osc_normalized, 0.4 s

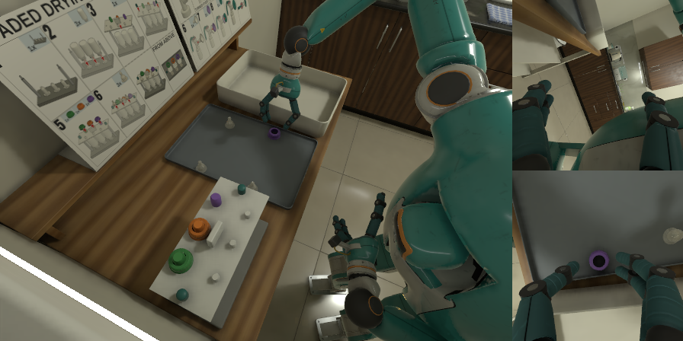R 337 -454 72, 16 23 -96, 82 -58 0, 52, tips 0 -35 145, 12 34 147, -12 34 147. L 159 -140 45, -31 -94 -12, -40 1 92, 126, tips 0 75 145, 12 -74 147, -12 -74 147. Base. Camera 472 116 630, -8 -56 -82, -100 8 4

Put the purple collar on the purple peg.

[-0.003, -0.003, -0.030, 0.000, 0.000, 0.000, 0.16, 0.000, 0.000, 0.000, 0.000, 0.000, 0.000, 0.000, 0.000, 0.000, 0.000, 0.000, 0.000, 0.000, 0.000, 0.000, -1.00, 0.000, 0.000, 0.000, 0.000, 0.000, 0.000, 0.000, 0.000, 0.000, 0.000, 0.000, 0.000]
